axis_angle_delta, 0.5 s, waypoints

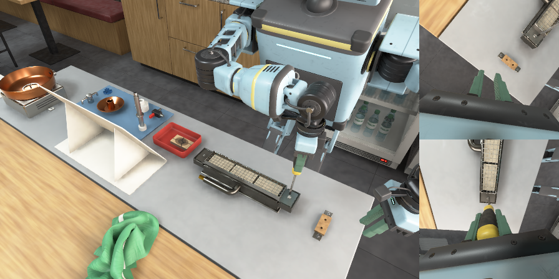R 403 132 201, -1 -1 -100, -95 -31 1, 29. L 460 343 151, 16 -34 -93, -90 -44 1, 24. Base. Camera 1005 264 802, -60 -44 -67, -58 82 -1

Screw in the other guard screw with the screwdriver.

right position: 0.1 -0.2 0.0; rotation: 0.01 0.00 1.00 67.3; gripper: 0.0
left position: 0.0 -0.1 0.0
base: 0.0 0.0 0.0
